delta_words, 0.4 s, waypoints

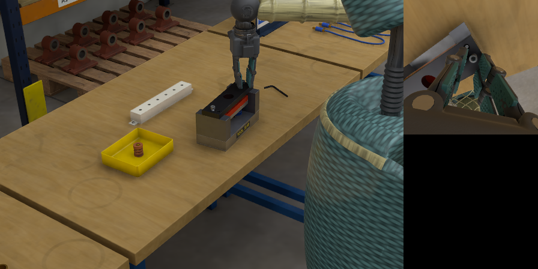R 106 910 1850, -1 100 0, 98 1 18, 22. Base. Camera 1051, -1 51 86, 100 3 0

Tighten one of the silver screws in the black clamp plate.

R right 10 away 6 ccw 46 B500500500
